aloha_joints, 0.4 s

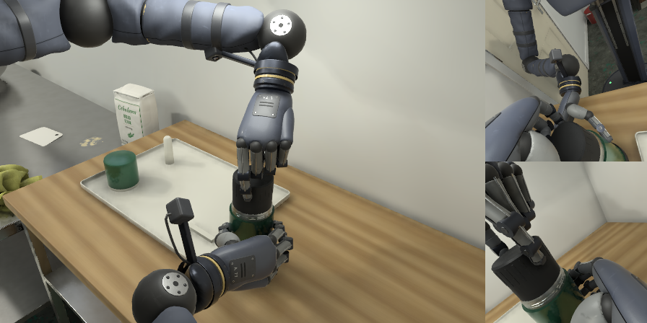R joints 25 27 -67 115 -32 -62 143, 510 19 104, 55 74 -39, 81 -58 5, 65, tips 21 9 125, 23 89 125, 5 88 125, -12 84 121, -28 84 109. L joints 92 17 -94 67 130 -89 -93, 516 26 200, 0 -1 -100, 77 63 -1, 37, tips 15 -11 124, 15 -82 125, 6 -45 63, -10 -43 55, -22 -42 50. Torso joints 680. Base. Camera 207 -353 533, 52 68 -52, 80 -60 2
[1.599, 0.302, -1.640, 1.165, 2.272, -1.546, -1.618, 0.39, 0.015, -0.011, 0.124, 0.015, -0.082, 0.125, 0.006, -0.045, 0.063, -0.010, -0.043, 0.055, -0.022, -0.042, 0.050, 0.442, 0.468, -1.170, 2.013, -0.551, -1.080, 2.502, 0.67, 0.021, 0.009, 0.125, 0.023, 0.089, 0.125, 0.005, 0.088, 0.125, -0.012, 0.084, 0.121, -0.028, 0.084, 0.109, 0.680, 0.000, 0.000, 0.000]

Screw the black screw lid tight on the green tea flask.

[1.605, 0.119, -1.659, 0.955, 2.200, -1.868, -2.084, 0.23, 0.015, -0.037, 0.120, 0.017, -0.056, 0.121, 0.006, -0.045, 0.063, -0.010, -0.044, 0.055, -0.021, -0.041, 0.051, 0.442, 0.467, -1.171, 2.006, -0.536, -1.080, 2.500, 0.52, 0.020, 0.061, 0.108, 0.021, 0.058, 0.121, 0.005, 0.070, 0.122, -0.012, 0.077, 0.120, -0.028, 0.084, 0.109, 0.678, 0.000, 0.000, 0.000]
